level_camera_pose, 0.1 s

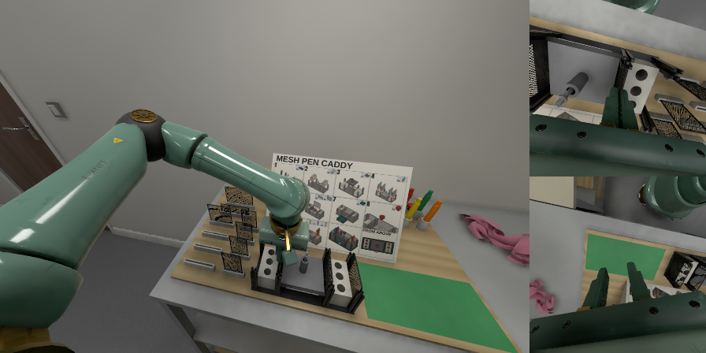R 445 266 118, 0 100 -1, -98 0 -21, 29. L 45 439 270, 0 100 0, -98 0 21, 2. Base. Camera 547, 0 56 83, 100 0 0
R611567280500600499402500479029 L511610318500600500402500521002 B500500500

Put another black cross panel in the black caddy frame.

L511611317500600500402500521000
